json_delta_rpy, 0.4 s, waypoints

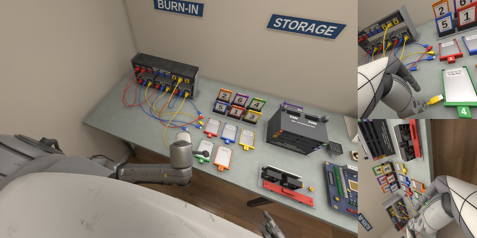R 229 -224 199, 62 71 32, 49 -4 -87, 9, tips 16 33 135, 16 68 135, 7 47 80, -11 44 71. L 414 99 70, 6 -12 -99, -90 -44 0, 11, tips 15 -31 134, 16 -69 135, 7 -47 80, -11 -43 71. Base. Head 22 55. Camera 117 27 746, 53 22 -82, 38 -93 0

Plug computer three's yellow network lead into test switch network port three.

{"right": {"position": {"x": 0.0, "y": 0.1, "z": 0.0}, "thumb": {"thumb_x": -0.2, "thumb_y": -0.3, "thumb_z": -0.6}, "index": {"index_x": -0.1, "index_y": -0.2, "index_z": -0.1}, "middle": {"middle_x": -0.1, "middle_y": 0.1, "middle_z": 0.2}, "ring": {"ring_x": 0.0, "ring_y": 0.1, "ring_z": -0.3}}, "left": {"position": {"x": 0.4, "y": 1.1, "z": -33.9}, "rotation": {"roll": 0.0, "pitch": 0.0, "yaw": -2.0}, "thumb": {"thumb_x": 0.2, "thumb_y": 0.0, "thumb_z": 0.0}, "index": {"index_x": 0.4, "index_y": 0.7, "index_z": -0.1}, "middle": {"middle_x": -0.2, "middle_y": -0.1, "middle_z": 0.2}, "ring": {"ring_x": 0.0, "ring_y": -0.6, "ring_z": -0.5}}, "base": {"forward": 0.1, "left": 0.0, "turn_left": 0.0}}
